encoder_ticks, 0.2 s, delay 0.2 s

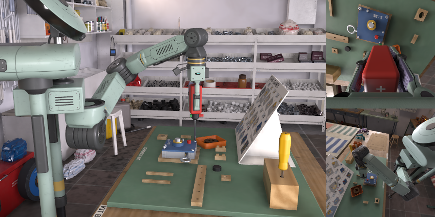R joints -69 114 61 101 59 111 142, 628 82 205, 0 0 -100, 10 99 0, 42. Torso joints 603. Base. Camera 269 -1188 502, 18 96 -23, 98 -18 -1
1260,3351,2745,3194,2716,3305,3667,42,603,0,0,2048

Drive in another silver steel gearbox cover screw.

1267,3368,2733,3173,2699,3324,3660,32,603,0,0,2048
